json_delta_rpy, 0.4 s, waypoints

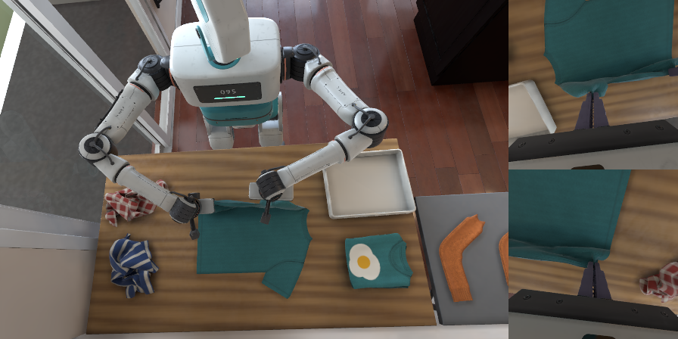R 433 -138 870, -26 0 -97, 1 -100 -1, 3. L 440 118 948, -8 0 -100, -8 -100 0, 4. Base. Camera 635 118 1899, -30 -6 -95, 3 100 -7

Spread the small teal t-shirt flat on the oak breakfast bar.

{"right": {"position": {"x": -25.9, "y": -0.6, "z": -18.8}, "rotation": {"roll": 0.2, "pitch": -5.2, "yaw": 0.0}, "grip": 0.01}, "left": {"position": {"x": -37.2, "y": 0.0, "z": -30.4}, "rotation": {"roll": -0.1, "pitch": -1.9, "yaw": 8.1}, "grip": 0.04}}
